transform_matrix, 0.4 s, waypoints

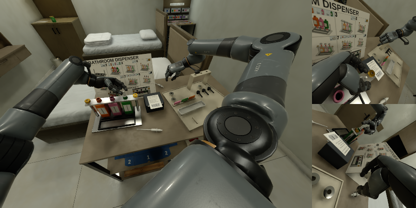R 544 -509 138, 33 6 -94, 45 87 21, 14, tips 17 25 124, 25 67 125, 6 44 75, -13 40 67. L 566 -170 190, -80 -37 -47, -55 76 34, 12, tips 17 -26 124, 25 -67 125, 6 -44 74, -13 -40 66. Base. Head -38 48. Camera 112 -49 565, 53 -41 -74, -62 -79 0
right matrix: -0.832 0.449 0.326 0.544 0.491 0.870 0.056 -0.509 -0.258 0.206 -0.944 0.138; gripper: 0.014; thumb: 0.017 0.025 0.124; index: 0.025 0.067 0.125; middle: 0.006 0.044 0.075; ring: -0.013 0.040 0.067
left matrix: -0.236 -0.553 -0.799 0.566 -0.531 0.762 -0.370 -0.170 0.814 0.337 -0.474 0.190; gripper: 0.012; thumb: 0.017 -0.026 0.124; index: 0.025 -0.067 0.125; middle: 0.006 -0.044 0.074; ring: -0.013 -0.040 0.066
base: 0.000 0.000 0.000
head: -0.662 0.837

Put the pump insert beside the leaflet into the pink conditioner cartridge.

right matrix: -0.867 0.224 0.445 0.600 0.235 0.971 -0.032 -0.513 -0.439 0.077 -0.895 0.084; index: 0.026 0.068 0.125
left matrix: -0.236 -0.552 -0.800 0.566 -0.531 0.762 -0.369 -0.168 0.814 0.338 -0.473 0.248; index: 0.026 -0.066 0.125; middle: 0.006 -0.043 0.075
